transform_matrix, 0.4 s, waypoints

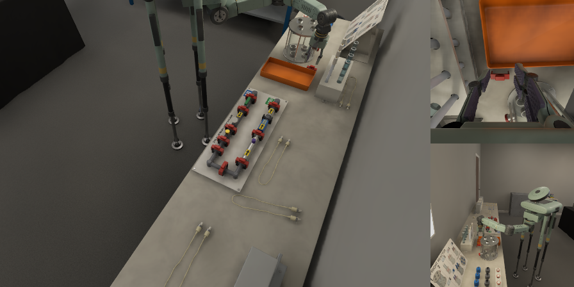R 700 -349 111, -1 0 -100, -74 67 0, 48. Base. Camera -80 -1505 1080, 11 58 -81, 98 -19 -1
matrix: -0.671 -0.742 -0.008 0.700 -0.742 0.671 -0.004 -0.349 0.008 0.003 -1.000 0.111; gripper: 0.048
base: 0.000 0.000 0.000

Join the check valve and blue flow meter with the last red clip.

matrix: -0.677 -0.736 0.000 0.734 -0.736 0.677 0.003 -0.321 -0.003 0.002 -1.000 0.095; gripper: 0.047
base: 0.000 0.000 0.001
